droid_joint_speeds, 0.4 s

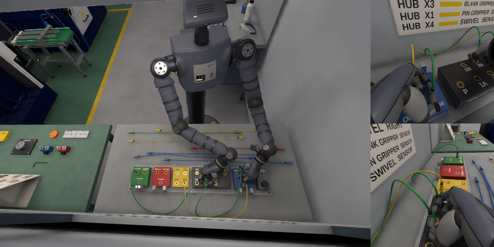R joints 43 -2 -54 61 -19 -112 160, 621 -136 78, 61 -26 -75, -36 -93 3, 2, tips 18 34 106, 19 57 108, 7 45 62, -10 43 55, -22 42 51. L joints 31 13 -20 70 61 -61 -3, 610 59 64, -19 -58 -79, -93 36 -4, 1, tips 18 -35 107, 18 -58 109, 6 -45 63, -10 -43 56, -22 -42 51. Torso joints 806. Base. Camera 760 -217 1053, -49 5 -87, 24 97 -8

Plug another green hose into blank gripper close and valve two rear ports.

[0.00, 0.00, 0.00, -0.01, 0.00, 0.00, 0.00, 1.00, 0.002, 0.016, -0.010, 0.002, -0.017, -0.011, 0.000, 0.000, 0.003, 0.000, 0.000, 0.000, 0.000, 0.000, 0.000, 0.00, 0.00, 0.00, 0.00, 0.00, 0.00, 0.00, 1.00, 0.000, 0.000, 0.000, 0.000, 0.000, 0.000, 0.000, 0.000, 0.000, 0.000, 0.000, 0.000, 0.000, 0.000, 0.000, 0.000, 0.000, 0.000, 0.000]
